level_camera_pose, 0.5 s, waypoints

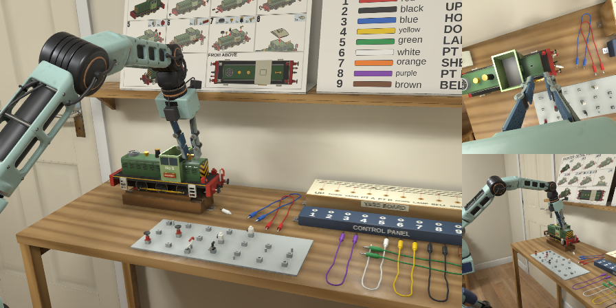R -132 384 1242, 12 95 29, 93 0 -38, 26. Base. Camera 1376, -2 31 95, 100 5 0
R467596561512595529593500462026 B500500500

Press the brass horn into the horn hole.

R470596570513594530593499462000
